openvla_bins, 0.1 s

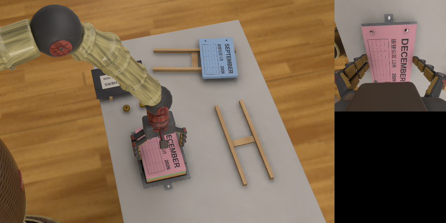R -24 124 1618, 1 56 83, 97 -20 13, 132. Base. Camera 1455, -1 -55 -83

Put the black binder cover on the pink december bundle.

128 124 122 128 128 128 255 128 128 128
